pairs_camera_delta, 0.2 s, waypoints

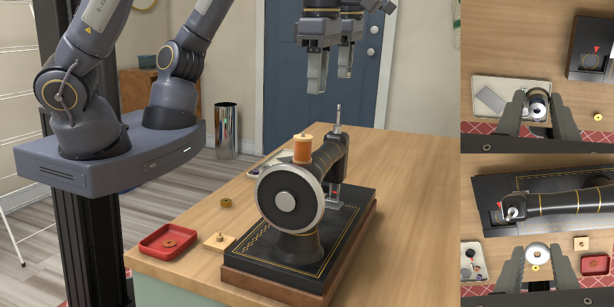R 162 -126 764, 0 95 32, -49 28 -82, 29. L 274 -196 981, 1 95 32, -49 29 -82, 29. Base. Camera 434, -1 -95 -32

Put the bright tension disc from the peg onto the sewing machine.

R: position x=+39 y=+0 z=+11 rotation rx=+0.0 ry=+0.1 rz=-0.4 grip=-8 | L: position x=+0 y=+0 z=+0 grip=-10
